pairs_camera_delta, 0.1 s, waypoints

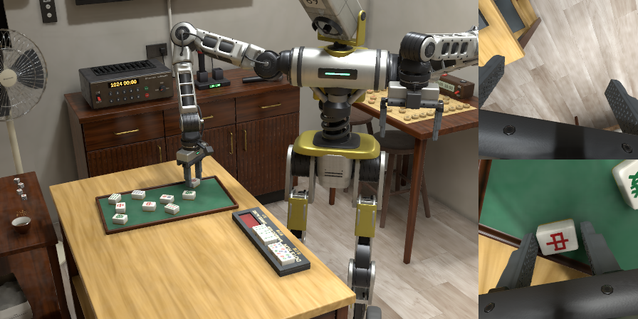R -155 70 1952, 2 91 42, -52 37 -77, 48. L 405 -63 1377, 2 91 42, 97 7 -21, 110. Base. Camera 903, -2 -91 -42

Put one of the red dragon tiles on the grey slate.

R: position x=+0 y=-1 z=+0 rotation rx=+0.2 ry=+0.6 rz=+0.4 grip=-23 | base forward=+0 left=+0 turn_left=+0.0
